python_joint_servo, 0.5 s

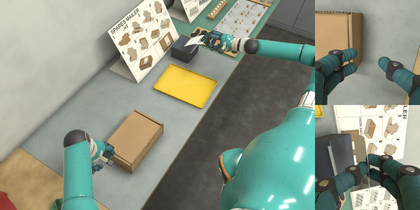R joints 7 83 -10 92 22 -2 61, 569 -544 977, 96 7 -26, 26 1 97, 0, tips 0 -5 144, 12 6 146, -12 6 146. L joints 96 67 -86 87 113 -69 -51, 531 214 955, 1 -28 -96, -4 96 -28, 29, tips 0 24 146, 12 -22 147, -12 -22 146. Torso joints 471. Base. Camera 96 469 1881, 37 -49 -79, -80 -60 -1
right.servo_j([0.121, 1.442, -0.173, 1.613, 0.376, -0.035, 1.058])
right.gripper.move(0.000)
right.move_thumb(0.000, -0.005, 0.144)
right.move_index(0.012, 0.006, 0.146)
right.move_middle(-0.012, 0.006, 0.146)
left.servo_j([1.682, 1.168, -1.505, 1.524, 1.971, -1.197, -0.897])
left.gripper.move(0.029)
left.move_thumb(0.000, 0.024, 0.146)
left.move_index(0.012, -0.022, 0.147)
left.move_middle(-0.012, -0.022, 0.146)
torso.move(0.471)
base.move(0.000, 0.000, 0.000)

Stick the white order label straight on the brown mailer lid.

right.servo_j([0.137, 1.217, -0.070, 1.984, 0.309, -0.481, 0.936])
right.move_thumb(0.000, 0.016, 0.131)
right.move_index(0.012, -0.013, 0.136)
right.move_middle(-0.012, -0.012, 0.137)
left.servo_j([1.678, 1.113, -1.495, 1.459, 1.981, -1.197, -0.911])
left.move_index(0.012, -0.022, 0.146)
